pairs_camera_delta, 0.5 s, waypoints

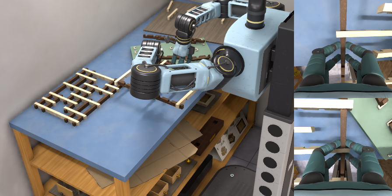R 149 -133 1861, -3 77 64, 57 -51 64, 5, tips 19 -10 130, 19 11 131, -19 10 130, -19 -11 131. L 19 -18 1724, 2 73 68, 58 -56 59, 5, tips 19 11 130, 19 -11 131, -19 -11 131, -19 11 131. Base. Camera 1911, -6 -80 -60

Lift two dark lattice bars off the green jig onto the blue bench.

R: position x=+0 y=+0 z=+0 rotation rx=+0.0 ry=-0.1 rz=+0.0 grip=-5 thumb thumb_x=+0 thumb_y=+18 thumb_z=-10 index index_x=+0 index_y=-29 index_z=-17 middle middle_x=+0 middle_y=-29 middle_z=-18 ring ring_x=+0 ring_y=+30 ring_z=-19 | L: position x=+0 y=+0 z=+0 rotation rx=+0.0 ry=+0.2 rz=+0.2 grip=-5 thumb thumb_x=+0 thumb_y=-16 thumb_z=-7 index index_x=+0 index_y=+31 index_z=-19 middle middle_x=+0 middle_y=+31 middle_z=-20 ring ring_x=+0 ring_y=-30 ring_z=-18 | base forward=-1 left=+15 turn_left=+0.1
